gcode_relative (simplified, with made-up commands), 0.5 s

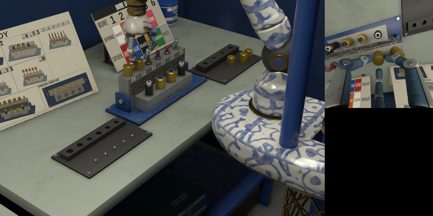R 523 91 181, 1 0 -100, 70 72 1, 35, tips 0 -26 146, 22 13 146, -22 14 146. Base. Camera -531 1280 938, 54 -67 -52, -78 -62 -1

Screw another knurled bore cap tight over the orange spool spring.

G91 G1 X0.4 Y-1.1 Z-1.4 A-0.6 B0.2 C63.8 S35.5
